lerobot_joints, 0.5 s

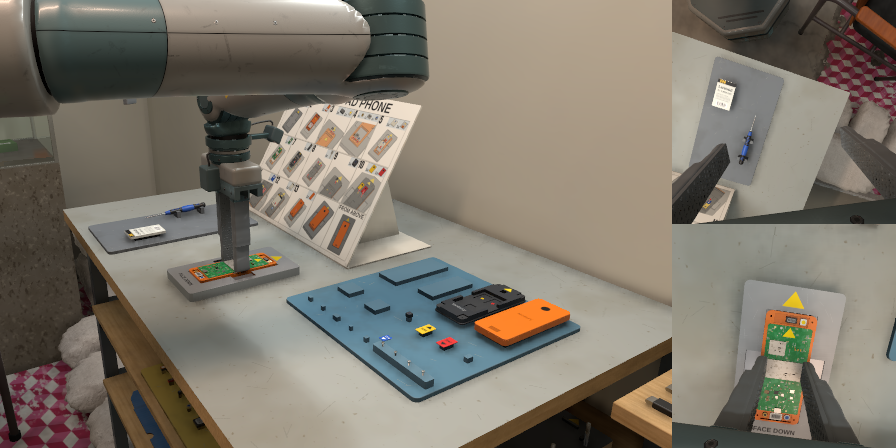R joints 92 47 -107 121 -97 76 -79, 509 -227 32, 0 0 -100, -45 -89 0, 40. L joints 110 34 -98 97 107 -91 62, 612 167 259, 0 0 -100, 0 100 0, 128. Torso joints 713. Base. Camera -183 -811 402, 82 47 -33, 50 -87 0
{"right_j1.pos": 91.5, "right_j2.pos": 47.0, "right_j3.pos": -106.6, "right_j4.pos": 120.6, "right_j5.pos": -97.2, "right_j6.pos": 76.1, "right_j7.pos": -78.8, "right_grip.pos": 31, "left_j1.pos": 110.0, "left_j2.pos": 33.8, "left_j3.pos": -97.9, "left_j4.pos": 97.1, "left_j5.pos": 106.7, "left_j6.pos": -91.3, "left_j7.pos": 62.4, "left_grip.pos": 100, "t1.pos": 713.4, "forward.pos": 0.0, "left.pos": 0.0, "turn_left.pos": 0.0}

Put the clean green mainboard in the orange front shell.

{"right_j1.pos": 91.6, "right_j2.pos": 47.0, "right_j3.pos": -106.6, "right_j4.pos": 120.7, "right_j5.pos": -97.1, "right_j6.pos": 76.2, "right_j7.pos": -78.8, "right_grip.pos": 43, "left_j1.pos": 110.0, "left_j2.pos": 33.8, "left_j3.pos": -97.9, "left_j4.pos": 97.1, "left_j5.pos": 106.7, "left_j6.pos": -91.3, "left_j7.pos": 62.4, "left_grip.pos": 100, "t1.pos": 713.4, "forward.pos": 0.0, "left.pos": 0.0, "turn_left.pos": 0.0}
